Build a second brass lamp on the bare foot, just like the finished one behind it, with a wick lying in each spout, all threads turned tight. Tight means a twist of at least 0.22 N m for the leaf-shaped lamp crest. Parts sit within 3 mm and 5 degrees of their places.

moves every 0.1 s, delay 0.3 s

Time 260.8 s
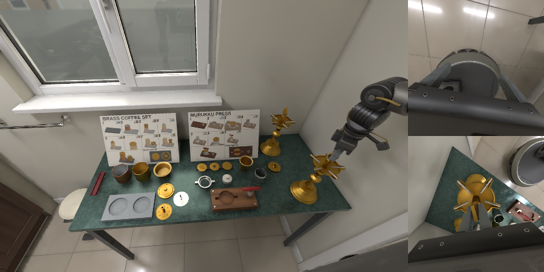C544 R632636357501600500427500431013e642551301 L426780205500599511500489599110e427647198

hold
hold
R500500501500491500531
R500500501500482500500
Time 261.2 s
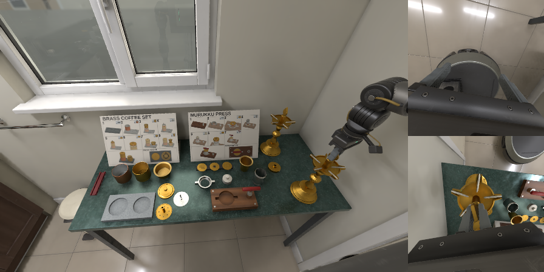C544 R632636357500600499408500460013e641551301 L426780205500599511500489599110e427647198

R500500500500472500500
R500500499500463500500
R500500499500454500500
R500500500500446500500e500496500
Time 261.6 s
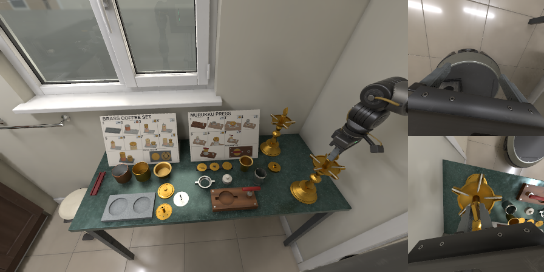C544 R632636358500600499413500450024e641551301 L426780205500599511500489599110e427647198

R500500500500442500500
R500500500500441500500
R500500500500442500500
R500500500500442500500e499495500
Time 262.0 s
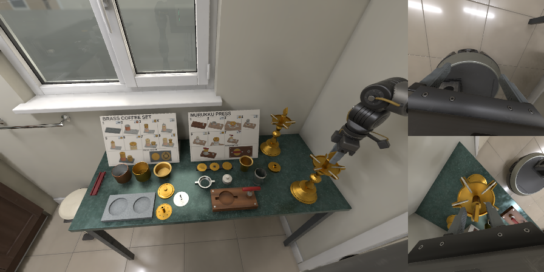C544 R632636358500600500469500405044e641550301 L426780205500599511500489599110e427648199

R500500500500442500500
R499500500500441500500
R499500500500441500500
R500500500500441500500
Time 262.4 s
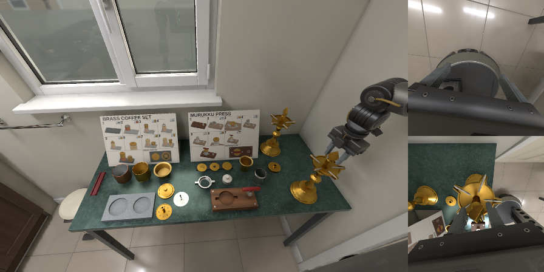C544 R632636357500600500539500408044e641549301 L426780205500599511500489599110e427647198

R500500500500442500500e500494499
R500500500500443500500
R499500500500451500500
R499500499500463500500
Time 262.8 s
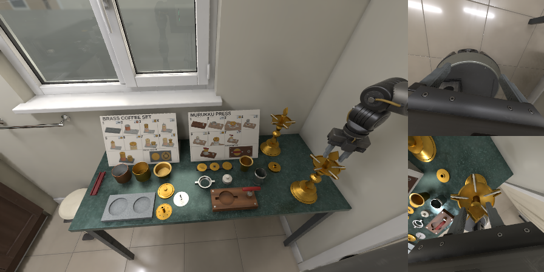C544 R632636357500600500594500466044e641548301 L426780205500599511500489599110e427647198

R500500500500479500500
hold
R500500500
hold
